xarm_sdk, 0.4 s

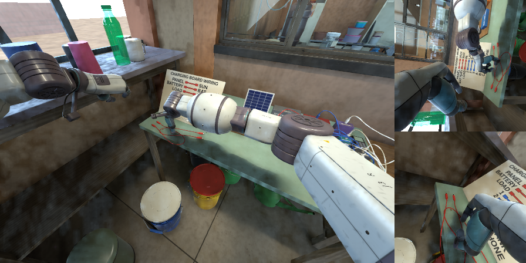R 834 245 51, 0 -1 -100, 89 47 0, 9, tips 24 37 133, 26 79 135, 9 54 93. L 714 403 306, 61 39 -69, -63 76 -13, 12, tips 22 -35 153, 23 -81 155, 8 -54 93. Base. Camera 230 12 584, 75 10 -66, 14 -99 0
right.set_servo_cartesian([833.5, 244.8, 51.1, 179.9, 0.4, 117.7])
right.set_gripper_position(67)
right.move_thumb(24.3, 36.8, 133.2)
right.move_index(26.2, 79.2, 135.3)
right.move_middle(8.7, 54.0, 93.1)
left.set_servo_cartesian([714.5, 403.1, 305.6, -169.2, 45.4, -132.6])
left.set_gripper_position(82)
left.move_thumb(21.6, -35.4, 153.1)
left.move_index(23.1, -80.5, 154.6)
left.move_middle(8.3, -54.0, 93.0)
base.move(0.0, 0.0, 0.0)

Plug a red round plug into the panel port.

right.set_servo_cartesian([833.6, 244.3, 17.0, 179.1, 0.2, 117.7])
right.move_thumb(24.2, 37.0, 133.2)
right.move_index(25.8, 78.9, 134.9)
right.move_middle(7.9, 54.0, 92.7)
left.set_servo_cartesian([714.5, 402.7, 305.6, -169.2, 45.4, -132.6])
left.move_index(23.6, -81.1, 154.6)
left.move_middle(8.0, -54.3, 92.7)
base.move(0.0, 0.1, 0.0)
